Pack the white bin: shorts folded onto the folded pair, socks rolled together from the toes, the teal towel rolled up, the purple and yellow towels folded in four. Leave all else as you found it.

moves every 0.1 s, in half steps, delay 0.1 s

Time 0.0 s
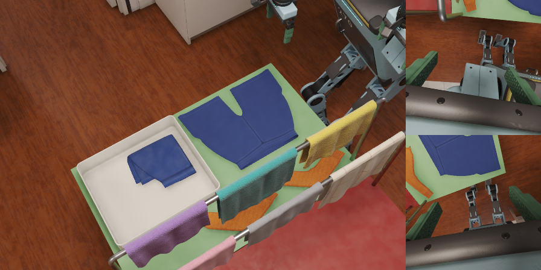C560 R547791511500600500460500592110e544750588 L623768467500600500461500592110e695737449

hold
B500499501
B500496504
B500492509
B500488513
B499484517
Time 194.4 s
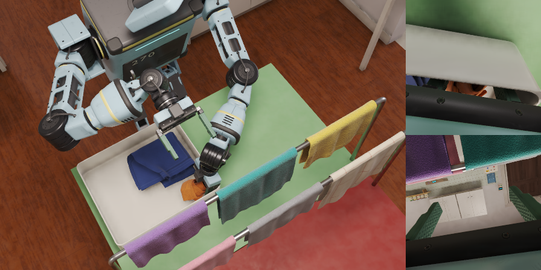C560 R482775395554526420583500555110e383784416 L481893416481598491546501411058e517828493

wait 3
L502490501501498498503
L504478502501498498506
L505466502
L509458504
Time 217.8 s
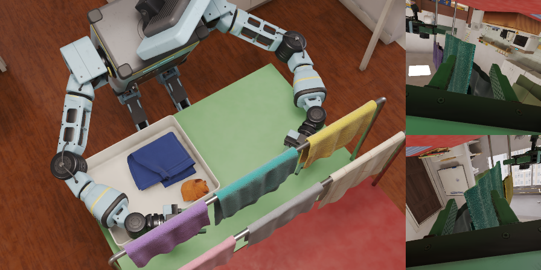C560 R485856370599509508492500600055e371844415 L554856416448509415585500448055e566845538

hold
hold
hold
R509500495500498500500 L498500490499502502500
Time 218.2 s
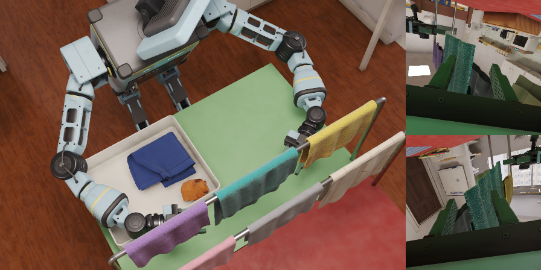C560 R485857370599509508492500600055e371844415 L554856416448509415586500448055e565845538

R518500490 L494500480
R528502486501498498500e542512499 L489502471499502502500e484516467
R534502487500496496500e556518501 L485504465497504501500e477524459
R539502491500494496500e562516504 L482504461497504501500e473522453
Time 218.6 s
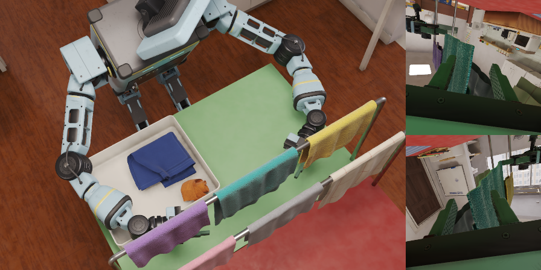C560 R488857368599508509490500600055e377845415 L552856412447508415585500447055e563847533

R541500492e559510505 L480500461497504501500e470516454
R539500500501496498500e554510507 L477502463499504502500e471516456
R537500506501496498500e550510507 L474504466499504502500e472514461
R538500508501496498500e544508509 L473502468499504502500e471510463
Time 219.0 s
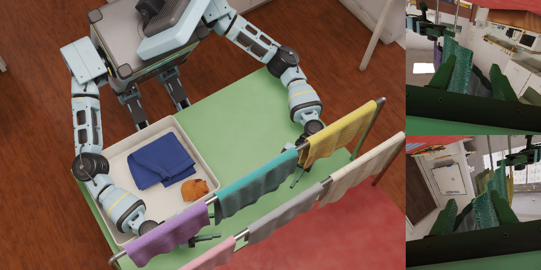C560 R497857367599506514486500599055e390848416 L548857403444506417583500444055e557851523

R538500513e542506510 L470500469497502501500e472512465
R537500515498498499500e537508510 L469502471497502501500e472512470
R536500516499498497500e533504508 L470500473e476506471
R530502516e524502506 L474500480499502502500
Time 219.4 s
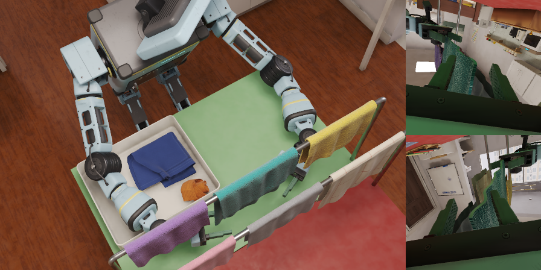C560 R505857370599504516484500599055e399850418 L542857397442504419581500442055e551853515

R521498512500498500500 L482500487
R510500507 L490500493
hold
hold
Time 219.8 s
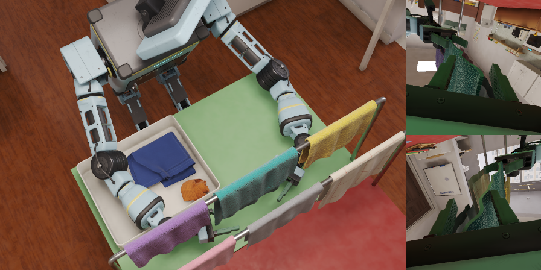C560 R510858373598504518482500598055e404850419 L537857393441503419581500441055e548854512

hold
hold
R500500500500500500493 L500500500500500500493
hold
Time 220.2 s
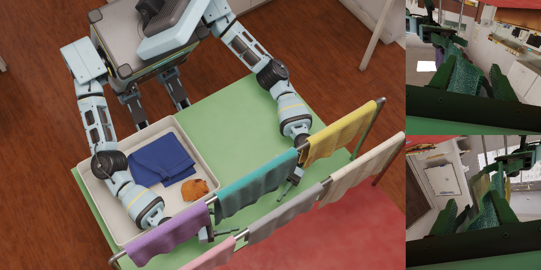C560 R510858373598504517483500598055e404850419 L537857393441503419581500441055e548854512

R500500500500500500493 L500500500500500500493
R500500500500500500493
R500500500500500500494 L500500500500500500497
hold
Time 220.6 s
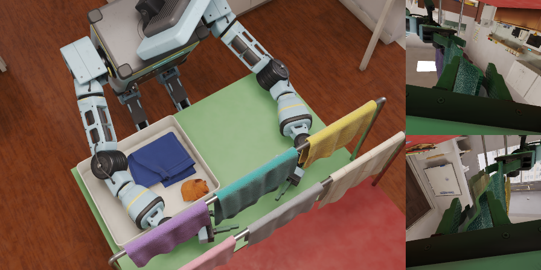C560 R510858373598504517483500598040e404850419 L537857393441503419581500441040e548854512

R500500500500500500493 L500500500500500500493
hold
R500500500500500500492 L500500500500500500493
hold
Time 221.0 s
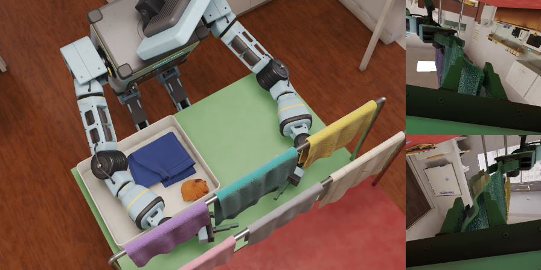C560 R510858373598504517483500598026e404850419 L537857393441503419581500441027e548854512

hold
L500500500500500500497
hold
hold
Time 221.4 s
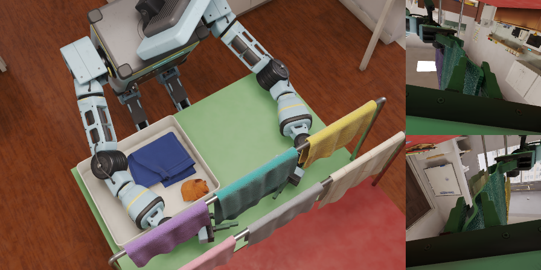C560 R510858373598504517483500598025e404850419 L537857393441503419581500441023e548854512

R500500500500500500493 L500500500500500500493
hold
R500500500500500500493 L500500500500500500496
hold
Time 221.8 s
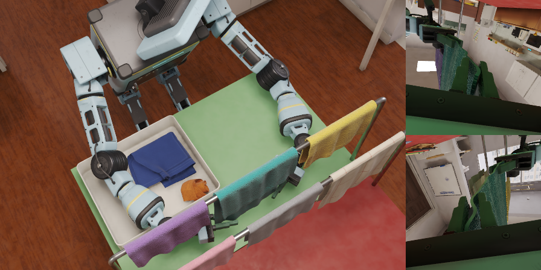C560 R510858373598504517483500598012e404850419 L537857393441503419581500441012e548854512

hold
hold
R500500500500500500496 L500500500500500500496
hold
R500500500500500500497 L500500500500500500497
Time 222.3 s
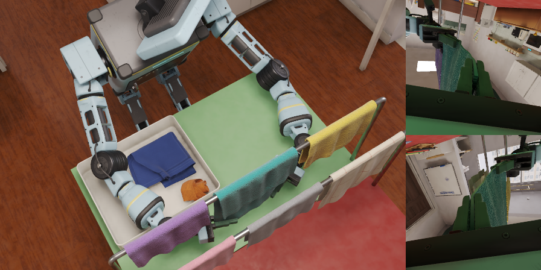C560 R510858373598504517483500598006e404850419 L537857393441503419581500441006e548854512

hold
hold
hold
hold
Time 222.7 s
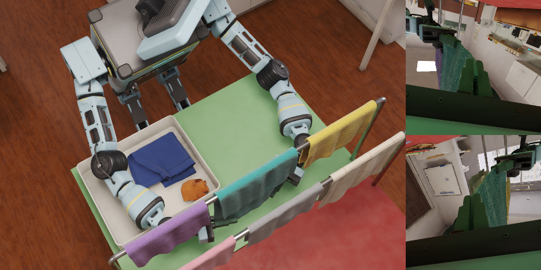C560 R510858373598504517483500598003e404850419 L537857393441503419581501441003e548854512

R500500500500500500504 L500500500500500500504
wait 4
R492500512 L495500511500502500500
R483500528 L488498521
R475498541500498500500 L481496533
R470494552 L474494543500504500500
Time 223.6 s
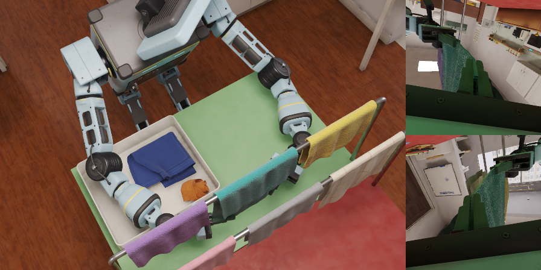C560 R508857376598504517483500599003e398852419 L536857396441503420580501441003e549855514

R465492559501496498500 L472490549
R465490559501494498500 L472486549498504499500
R466488557500492500500 L471484550498506499500
R466484557500490500500 L470482552500510500500e524494544
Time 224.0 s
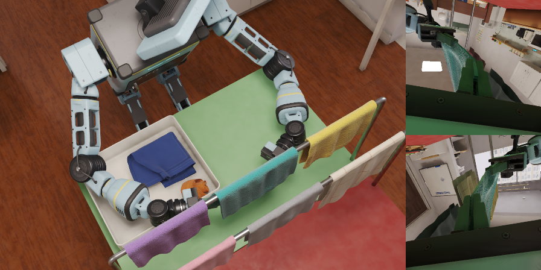C560 R500855389598503520480500598003e383857419 L529855407439503421579500439003e555858526

R465478554501488498500 L470478552499514502500e523490537
R465474552501484498500 L470472552497516501500
R466470551501482498500e468486499 L470468552499518502500
R467466549501482498500 L471464550499518502500
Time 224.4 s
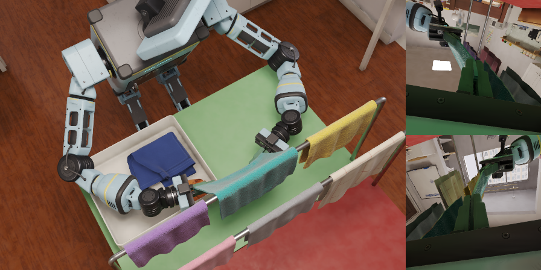C560 R493850400596502529471500596003e373857420 L522850419431503428572500431003e560856534

R468462547501484498500 L472462549497516501500
R469460545503484499500 L472460547499514502500
R470456542501486498500 L475456546500514500500
R473454541500488500500 L478452543500512500500
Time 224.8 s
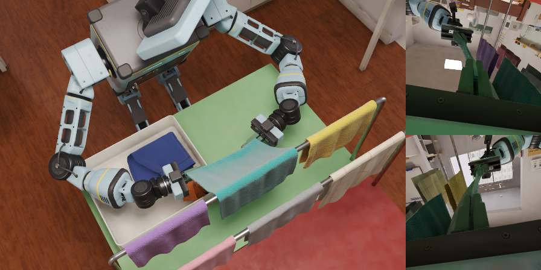C560 R486841411592501540460500592003e366853420 L516841429423502436564500423003e563854540

R474452539500490500500 L480450539499512502500
R474450534501490498500 L481448537499510502500
R475446531501490498500 L482444536499510502500
R478444530500490500500e486470492 L483442532499508502500
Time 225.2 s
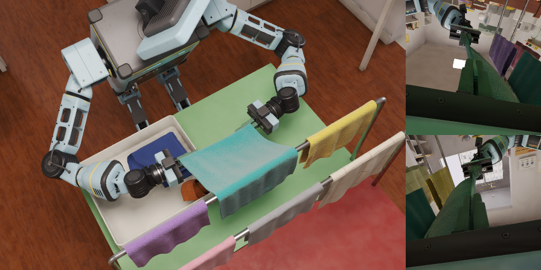C560 R480830419588500547453500588003e362849419 L511830438418501442558500418003e565849544

R480444526500494500500e486468492 L487442529500506500500
R483442523501496498500e487472494 L489440526498504499500
R484440521501496498500e494476495 L490438522497504501500
R486440518e502488496 L491438520499504502500
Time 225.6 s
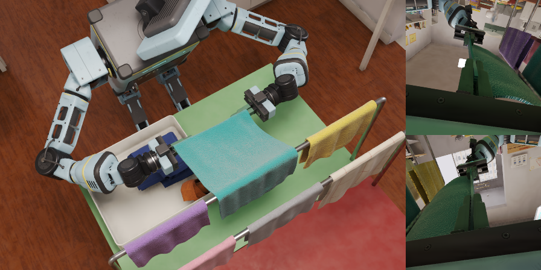C560 R477817425586500551449500586003e359843417 L507817444416501446554500416003e568844545

R491450511500498500500e506492496 L493450515
R492464507 L499464508500502500500
R497480503 L501480503
L502492501
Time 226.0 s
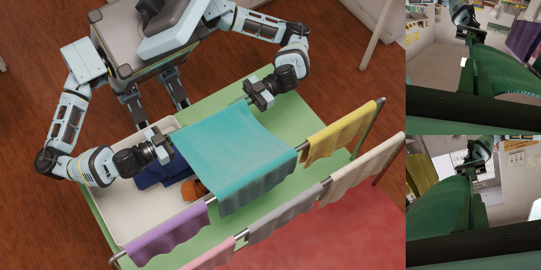C560 R475808428585500552448500585003e360840416 L505808447415501448552500415003e569838545

hold
hold
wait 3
R499494493488498492500 L506496496485498493500
R500488491474498484500 L508488493473498486500
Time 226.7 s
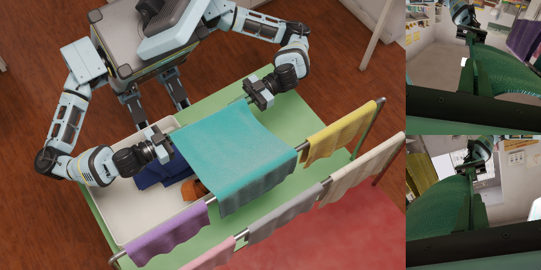C560 R475807428585500552448500585003e360839416 L505807447415501448552500415003e569838545

R503480488470498480500 L509480491471500482500e499496488
R504472486470500480500 L511470490469500482500
R507464485471500481500 L513464486469498482500
R507460484471500481500 L513460486469498482500
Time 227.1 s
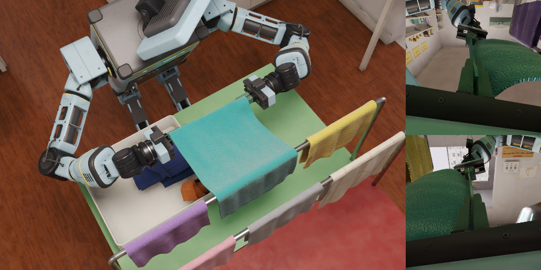C560 R475803427585500553448524582003e363840415 L506803446415500448551476417003e569838542

R508458482470500480500 L514458484471500482500
R507458484470500480500 L514460484471500482500
R507462484470500480500 L513462486469498482500
R507466485470500480500 L512466488469498482500
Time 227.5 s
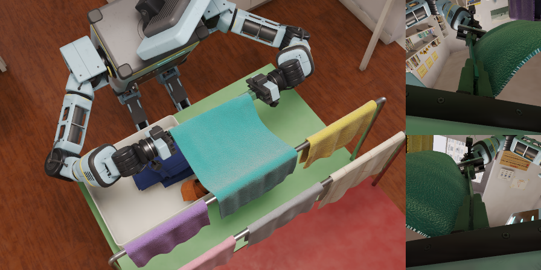C560 R477794424585500553453548574003e370837413 L508795443415500448546452425003e568836536

R503474488470500480500 L509476491469500482500
R501482492466500478500 L507484494466500478500
R501492494452500470500e513504499 L506492496452498470500
R500498496439500460500e513512501 L505496498438498461500
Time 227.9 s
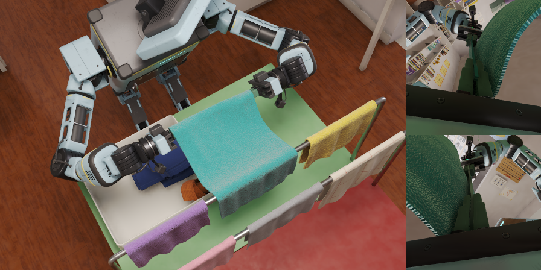C560 R478789422585500553462571560003e375836413 L509789441415500448537429440003e566835531

R499498497433500454500 L503498499431500458500
R499498497430498455500 L503500499429500457500e490516484
R499500497428498455500 L505500498429500457500
R499500497430498455500 L504500500430500455500
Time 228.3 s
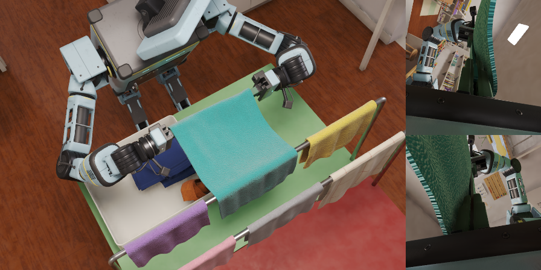C560 R478788422585500553489598517003e378839413 L509789441415500447511402483003e564839528

R499500497431498454500 L503500499430500455500
R499500497431498454500 L503500499427500456500
R501500498430498455500e516512503 L503500499427500456500
R500498500430500455500 L503500499430498455500e490514489
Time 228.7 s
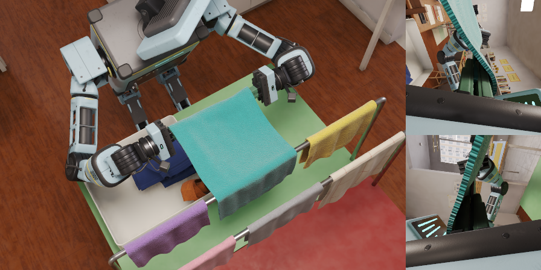C560 R478789422585500553522591465003e384844414 L509789441415500448478409536003e561843524

R498498499428500455500 L503500499430498455500
R498500499430498455500 L502500501429500457500
R501502498432498456500 L503502499431500458500
R501500498430498455500 L503500499432500456500
